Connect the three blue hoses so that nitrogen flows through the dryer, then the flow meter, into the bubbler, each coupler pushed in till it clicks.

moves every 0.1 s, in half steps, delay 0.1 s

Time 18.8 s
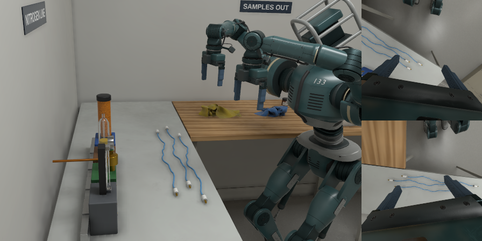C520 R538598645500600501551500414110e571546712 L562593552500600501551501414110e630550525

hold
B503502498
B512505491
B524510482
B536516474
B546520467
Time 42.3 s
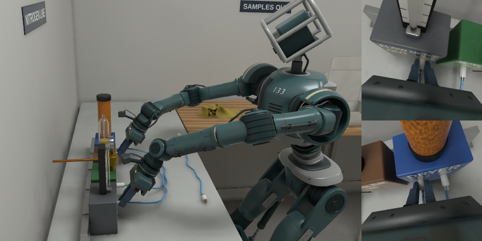C520 R444662588444582490482500598014e517617655 L460661497444582491483500599014e554586477

L494498498499500502500
L502500501500500500500
L502502504
hold
hold
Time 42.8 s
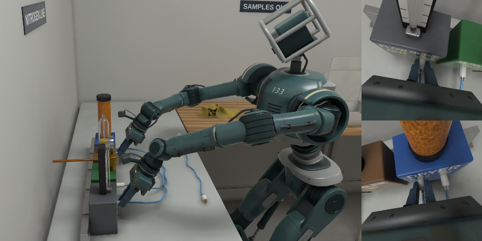C520 R444662588444582490482500598014e517617656 L460661497444582490483500599014e554585477

R506500502501500498518 L503502502501502498518
hold
hold
L500498500
hold
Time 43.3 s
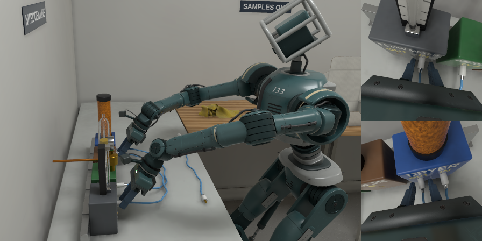C520 R445662588444582490482500598032e517616656 L460661497444583491484500599032e554585477

hold
hold
R517476507500504500500 L517478504500498500500
R538454515500508500500 L536456507500494500500
R556448539500522500500 L558448517498480499500
R568464564500538500500e516484549 L572462529498466499500e513448499
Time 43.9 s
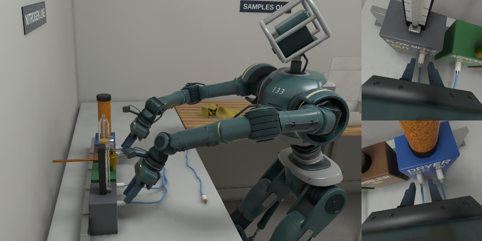C520 R452654592444582494490500599032e519614661 L467653499445583487478500597032e558579474

R568482581500550500500 L576482538497454498500e499458516
R570494590500556500500 L576494541498448496500e486472529
R569504591501558498500 L576502541498446496500e478482536
R569506591501560498500 L576504541497444498500e475486541
R571508592501560498500e524494540 L578506542497444498500e472494546
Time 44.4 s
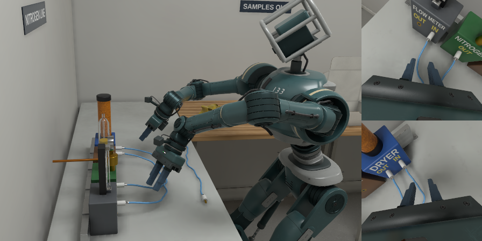C520 R470652615447582521537500593032e524614673 L487651510458583463437502578032e555572481

R572510591500560500500e522474543 L578508542497444498500e471498548
R572510591500560500500e521460545 L578510545498446496500
R575512590501560498500e523466542 L578512545498446496500
R575514590499560497500e529470543 L580512546497446498500
R576516589499560497500e534480542 L580514546498444499500
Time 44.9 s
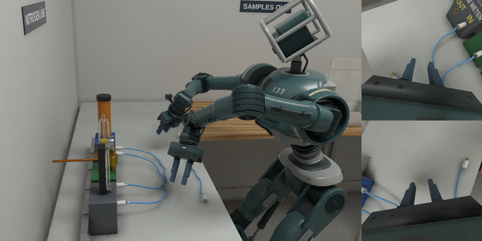C520 R489655638465582545579500561032e531606685 L507653522482582446408505538032e548573493

R576516589501560498500 L577514546498446499500
R575518583501556498500 L574514544499448497500
R562514570500548500500 L563512539499456497500
R545510551500536500500 L548510529498466499500
R526506527501520498500 L526506515498482499500
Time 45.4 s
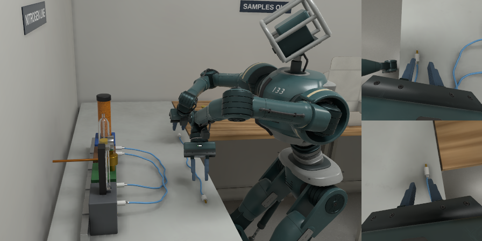C520 R506658658489582556598500519032e542604696 L525657533507582443400507497032e543578501

R509502508
L500500500
R498500499500500500500
R499502502 L498502499500500500497
R497518515 L501518488
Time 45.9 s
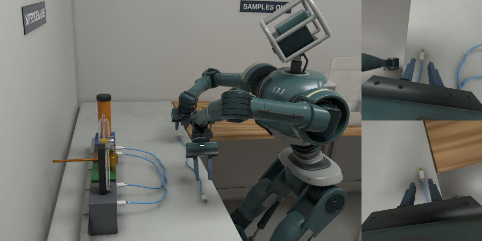C520 R507658659491582557599500516032e543604696 L526657533509582443400507494029e543578502

R496534528 L503536478
R494546534 L502546472503500499500
R494550534 L503548471
R495544530500502500500 L503542473
R496534521 L503532481
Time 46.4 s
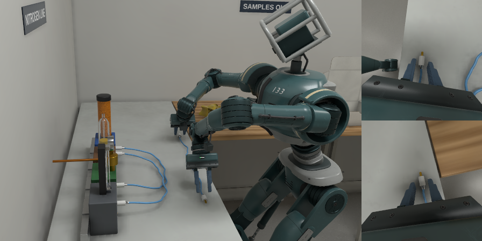C520 R506669667491582557599500515032e547605699 L527668526509582444400508494029e543584497

R498518511 L501518491
hold
hold
hold
L500500500
R500502500499500502468 L500500500500500500471
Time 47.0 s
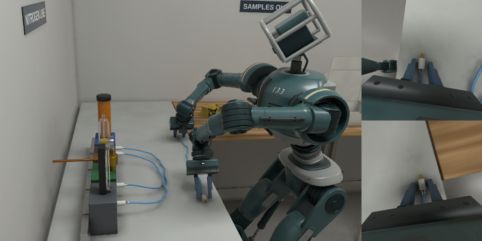C520 R505672669492582557599500515032e547606699 L527670525509582444400507494029e543585497

hold
hold
R497502501
hold
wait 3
R497468498500492500500 L498476499500504500500
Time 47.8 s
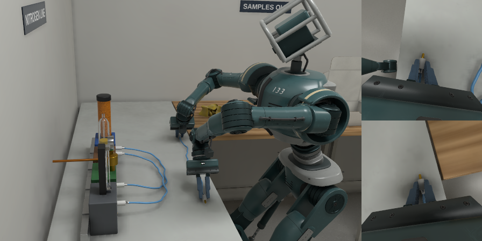C520 R506672669491582556599500515014e548605699 L527670525509582444400507494014e543585497

R492436490500482500500 L495452497500510500500
R482422462500470500500 L486432488502520501500
R468430429500460500500 L472426477502530501500
R455450401501454498500e438504456 L454440465501540503500
R450466388502454501500e426506441 L442460457501544503500
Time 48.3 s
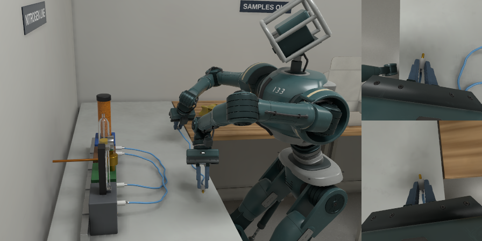C520 R502658661480582553594500535014e545603698 L524657523501583444401507508014e547576492

R447476381502452501500 L437472451502548501500
R448480379500452500500e431498430 L435478450502548501500
R448484379498452499500e437486429 L435482450502548501500e534482456
R446486378499450502500e444488429 L436486452502548504500e536486457
R449494378499450502500e452496427 L437492454502548504500
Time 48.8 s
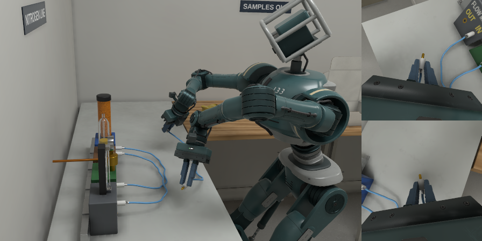C520 R487651626458582539567499574014e524602677 L506649509474583451415505552014e557569479

R450498376500450500500 L437498454503548502500
R449502378498452499500 L437502454502548501500
R449508378497452501500 L436508455501548503500e532524456
R451512379499452502500 L437514458502548504500e529540457
R452516377499450502500 L438518456503548502500
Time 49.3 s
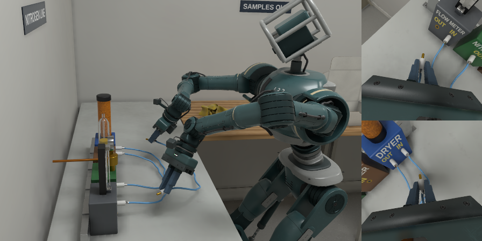C520 R473651594446582516528500596014e515603657 L489650496454583468445502584014e566574467

R452518377498450499500 L439520457503548502500
R454522385498454499500 L442522461503546502500
R454534407497462501500 L446530469501536503500
R455542434499470502500 L454536479501526503500
R462534467499482502500 L463528490
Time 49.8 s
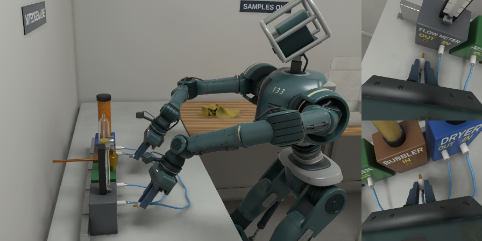C520 R462656567444582495491500600014e512605642 L476655486445583488478500598014e568580464

R472518488 L472514496500506500500
R486508500498500499500 L486504500
R494502501 L497502501500500500500
L501500498
hold
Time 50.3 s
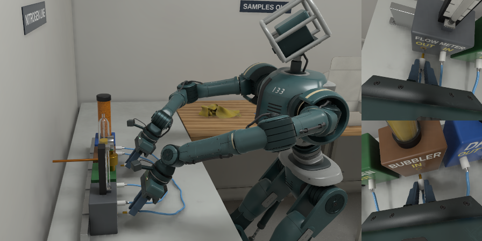C520 R456661562444582490483500599014e512607637 L470659485444583492485499599014e565584466

L498500499
R491504499 L491500496
R481506497502498501500 L482500495499500502500
R476506496 L479502496
R478502497499498502500 L481500497
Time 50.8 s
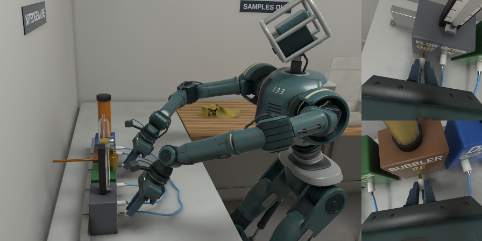C520 R453662561444582491483499598014e512607636 L467660484444582491484500599014e563585467

R479498498498500503500 L481498497499500502500e487500513
R479498498 L479498496498500503500e489498512
R475498498499500504500 L476498493499500504500
R471498497498500506500 L474496492499500504500
R469498499 L472496491498500506500
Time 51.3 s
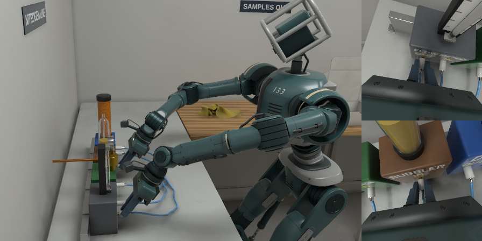C520 R450662561443582490482500598014e512608634 L464660483444582491485500599014e560586470

R462498499499500509500 L466496490499500509500
R458496498 L466496490
R456496497 L464494488499498509500
R456496497
R465496498 L466496490498500511500
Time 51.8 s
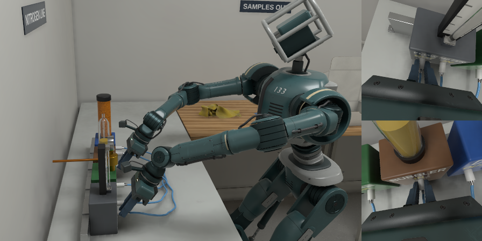C520 R449662561444582490482499598014e512608632 L463660483444583491484500599014e559587471

R475498498497500508500 L475496491497500508500
R486498500498500503500 L486496496499500504500
R496500499499500502500 L495498497499500502500
R504500501500502500500 L503498499500500500500
R504500501e499492502 L504498501
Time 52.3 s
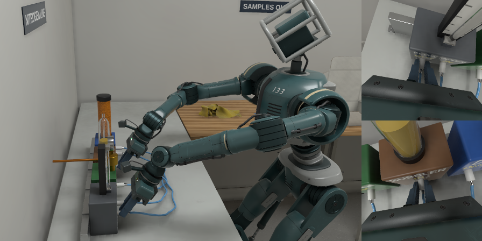C520 R449662561444582490482500598014e512608633 L463660483444583491484500599014e560586470

hold
hold
hold
R504502501500500500518 L504500501500500500518
hold
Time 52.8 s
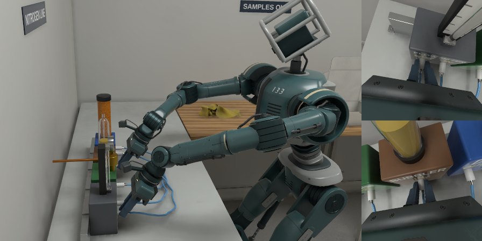C520 R449662561444582490483500599017e512607633 L463660483444583491484500599019e560586470

R504500501
L500500500
hold
hold
R508486503 L509486501
R524464507 L524464504
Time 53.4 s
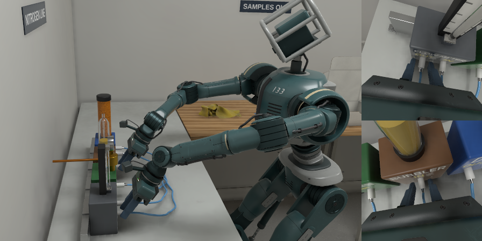C520 R450662561444582490483500598032e512606634 L463660483444583491484500599032e561585469

R542440513500500500508 L543440500500500500508
R556426520 L560426497
R566422531501500498515 L573422491499500497520e568450459
R572422540 L581424486e575458459
R566432541500500500511 L577432486501500498511e575468463
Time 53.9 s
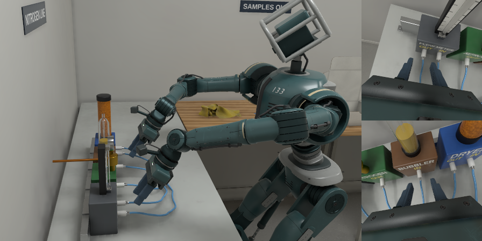C520 R461647565444582490483500598049e511600643 L475644483444583491484500599049e572576461

R554446534 L562446486
R536466522 L540466490
R517484511 L518486495
hold
L500502500
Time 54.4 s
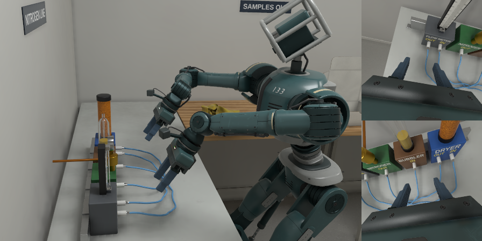C520 R473634573444582490483500598060e513594652 L489632480445583492485500599060e586572455

hold
hold
L500500500
hold
hold
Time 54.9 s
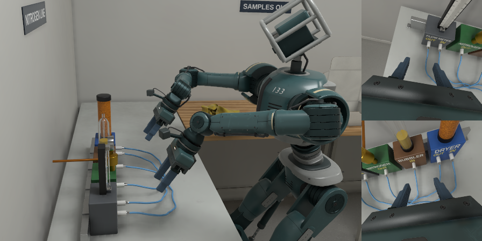C520 R473634573444582490483500598060e513594652 L489632480445583492485500599060e586572455

hold
hold
hold
hold
hold
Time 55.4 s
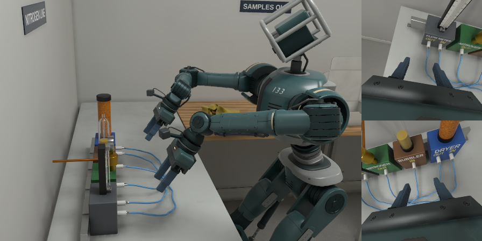C520 R473634573444582490483500598060e513594652 L489632480445583492485500599060e586572455

done
